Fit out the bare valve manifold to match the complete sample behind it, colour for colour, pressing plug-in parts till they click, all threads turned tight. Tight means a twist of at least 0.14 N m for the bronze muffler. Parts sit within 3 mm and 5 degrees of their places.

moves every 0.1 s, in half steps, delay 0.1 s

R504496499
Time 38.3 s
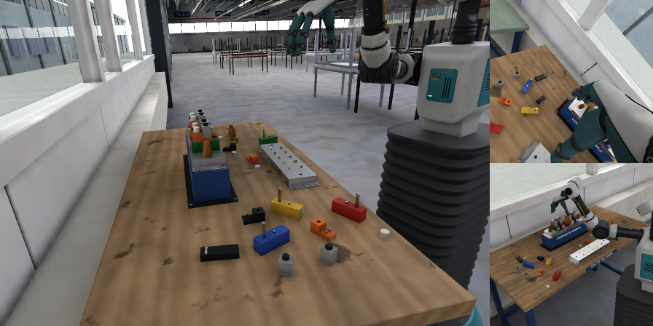C522 R544505452500600500413500451096t515488623i521606624m504606625r487607622l472604602e602520489

hold
Ri501500500r500489501l500498501
Ri502500500m501500500r500458494l502476507
Ri502500500m502500500r502437467l506446496
Rm502500500r503450448l507439468
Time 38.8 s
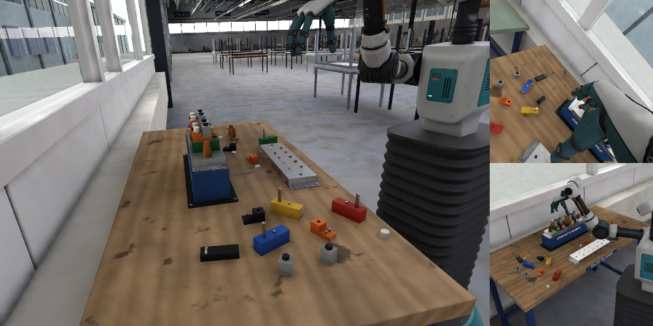C522 R544505452500600500413500451096t515488623i523605624m504606625r487577620l473589608e602520489

Rl505462455
Rl501489465
Rl500500486
Rr500500495l501500495
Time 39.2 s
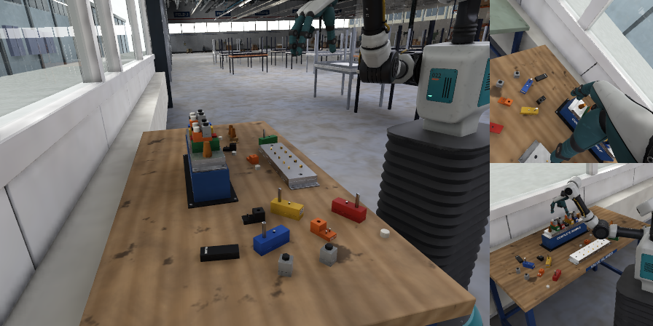C522 R544505452500600500413500451096t515488623i523606624m506606625r490540571l478538564e602520489

R504492499l501501496
R504480499l500501497e501484502
R506464501e504466505
R506448501e505450506
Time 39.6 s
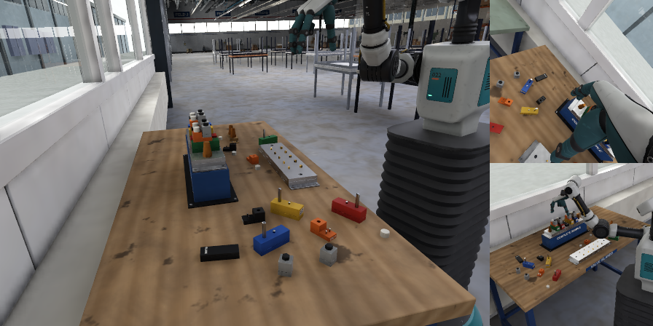C522 R544503452500600500413500451096t515488623i523606624m506606625r490540566l479539560e602519490

R506442501e505444506
R504446499e505446506
R502448499e504446505
R500452497e504450505
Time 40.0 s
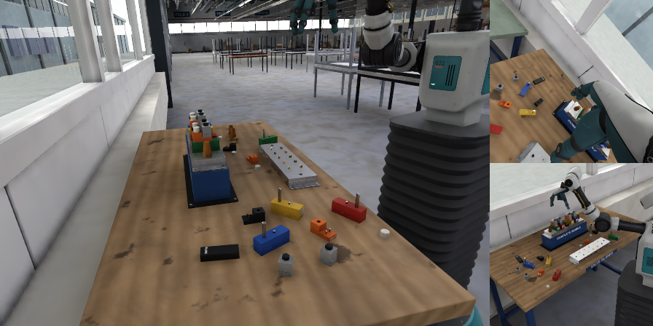C522 R544492452500600500413500451096t515488623i523606624m506606625r490540566l479539559e603508491

R500454497e502452503
R502452499e502452503
R503454500e502454503
R504454499e501456502
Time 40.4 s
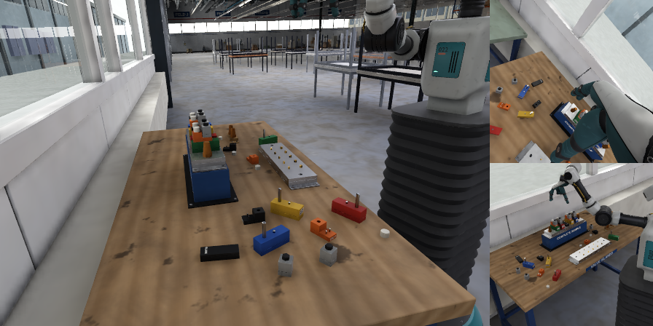C522 R544482452500600500413500451096t515488623i523606624m506606625r490540566l479539559e604497492

R503456498e501456502
R503460498e501460502
R502468499e500470500
hold
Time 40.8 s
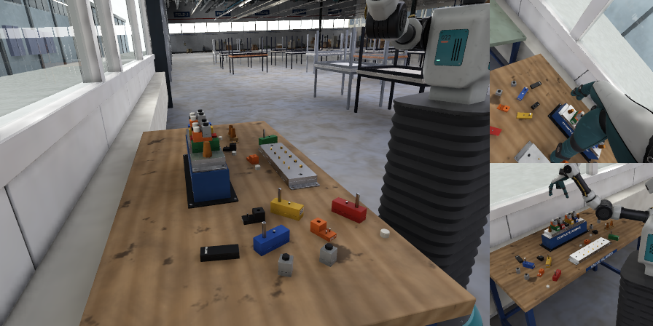C522 R544474452500600500413500451096t515488623i523606624m506606625r490540566l479539559e604488492

hold
hold
hold
hold
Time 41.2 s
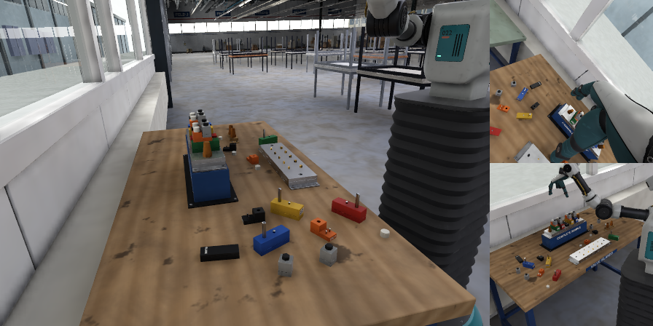C522 R543474452500600500413500451096t515488623i523606624m506606625r490540566l479539559e604487492

hold
R493506510500498500500
R479522523500496500500
R462544540500492500500
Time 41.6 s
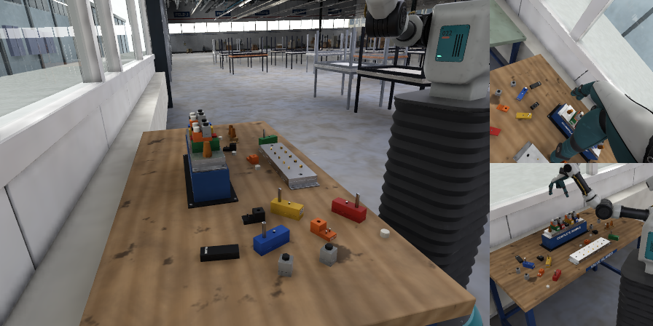C522 R542475453500600500413500451096t515488623i523606624m506606625r490540566l479539559e604487492

R452558553500490500500
R444566566500488500500
R442570570500488500500
R445574573500488500500
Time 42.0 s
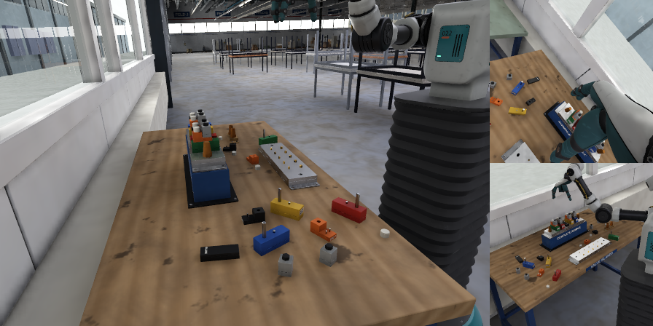C522 R532487464500600500417500444096t515488623i523606624m506606625r490540566l479539559e598498498

R449574572501488502500
R453576574501486502500
R457576576500486500500
R458574578500486500500
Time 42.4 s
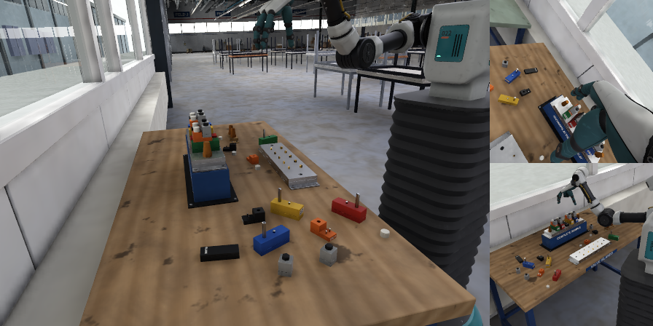C522 R521503479500600500422500437096t515488623i523606624m506606625r490540566l479539559e590511509

R461574581500488500500
R463576582500488500500
R466578582500486500500
R472576583500486500500
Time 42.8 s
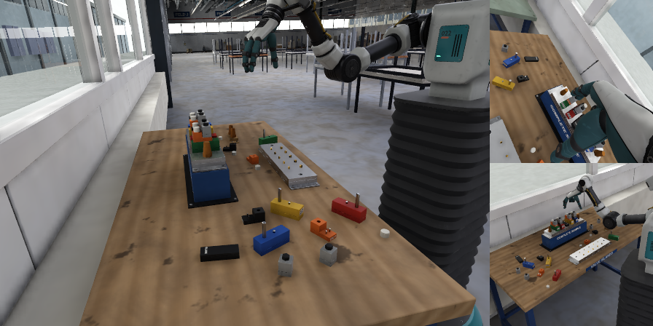C522 R513519495500600500428500431096t515488623i523606624m506606625r490540566l479539559e585522524

R474576586498486501500
R478576585498488501500
R481576589500488500500
R485576588500488500500
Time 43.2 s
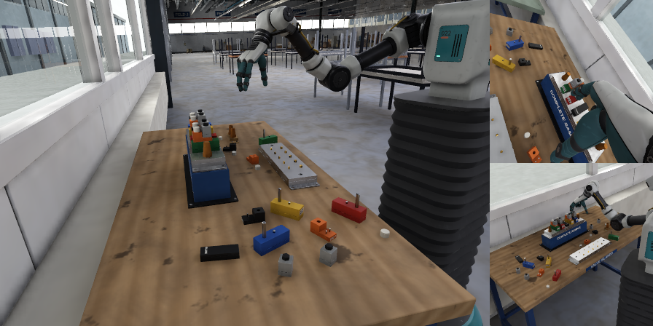C522 R507535512500600500435500424096t515488623i523606624m506606625r490540566l479539559e584532542

R486576589500486500500
R491576589500486500500
R493574592500488500500
R499574593498488501500
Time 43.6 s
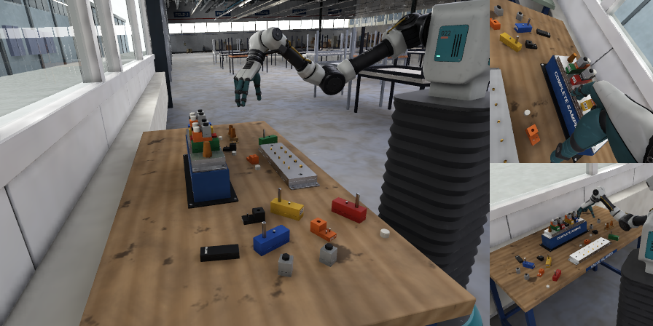C522 R504551530500600500443500418096t515488623i523606624m506606625r490540566l479539559e586537559

R500572592498488501500
R504568586501488502500
R505562578501490502500
R506548562500492500500
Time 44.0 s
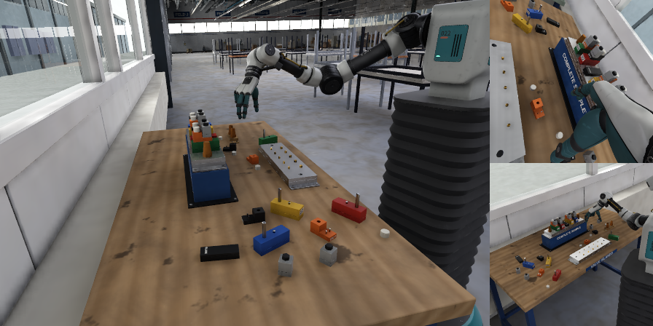C522 R503566548500600500449500414096t515488623i523606624m506606625r490540566l479539559e589539575

R506534545500494500500
R507514522
R506504508
R504496499
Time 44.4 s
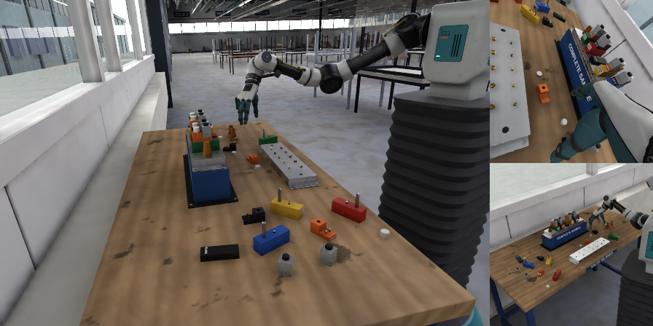C522 R504572557500600500453500412096t515488623i523606624m506606625r490540566l479539559e591539581

hold
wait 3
R506492498
hold
hold
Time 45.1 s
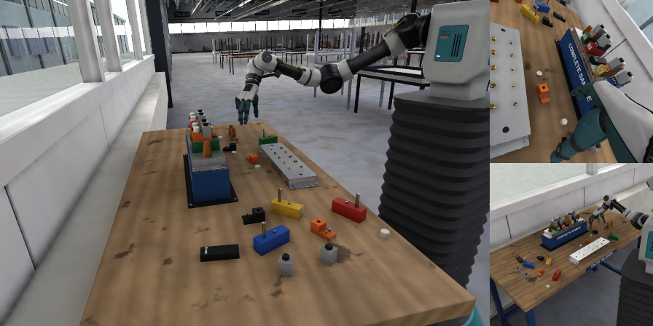C522 R504572556500600500452500412096t515488623i523606624m506606625r490540566l479539559e591539581

hold
R510486500t500506501i500491501m500493500
R520476500t500512501i500485501m500488500
R540480503t500512501i501486501m500488500
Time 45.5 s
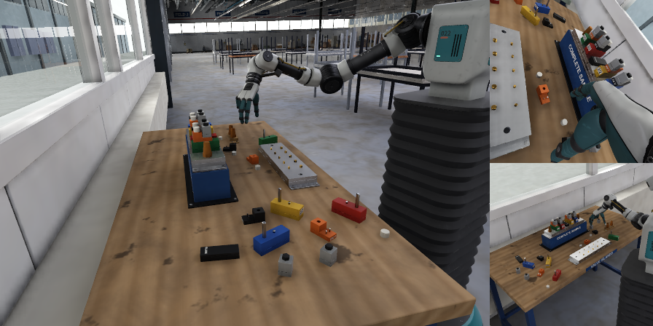C522 R505571556500600500452500412094t515491624i523600625m506602625r490540566l479539559e592539582

R559492506t500513500i501489500m500488500
R570504508t500512500i500489500m500488500
R572508507t500513500i500490500m500488500
R560510503t500511500i500495500m500488500
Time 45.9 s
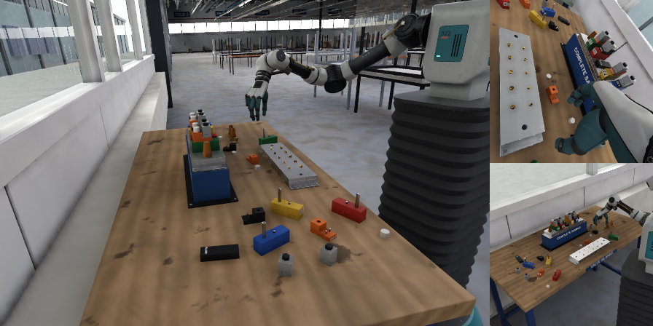C522 R516570558499600500452500412062t515508624i524583626m506586625r490540566l479539559e600541594

R543508501t500504500i500495500m500495500
R522504499t500503500m500496500
Ri500498500
Rt501514498i499493499m500492498r500501498l500500498
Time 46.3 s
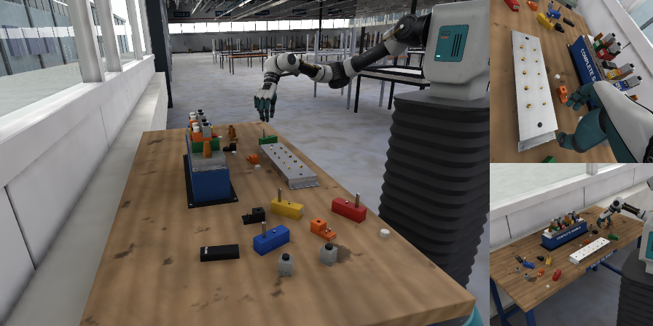C522 R523572558499600500452500412047t515515624i524577626m506578625r490540566l479539559e607538606

R502496499t500505499i500496499m500497499r500500499l501500500
Rt500499500i500501500m500501500r500500501l500500501
Rr500500501 B502501502
B506503507
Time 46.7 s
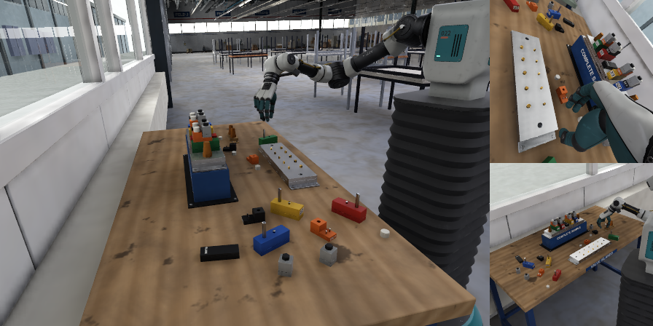C522 R523572558500600500453500412040t515520624i524575625m506575625r490540566l479539560e607538606

B513506514
B520510522
B527513530
B533516537
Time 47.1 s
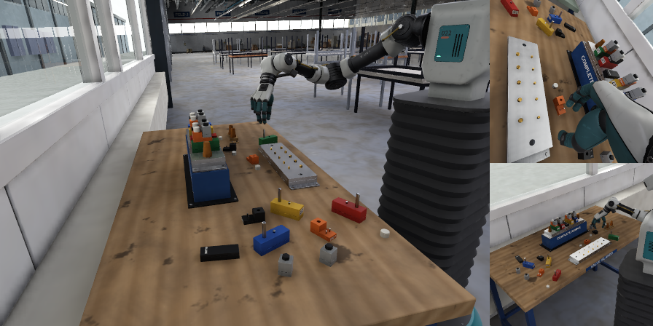C522 R518572545499600500457499410043t515518624i524577625m506576625r490540566l478539560e600538598

B538519542
B542522547
B544524550
B546525553
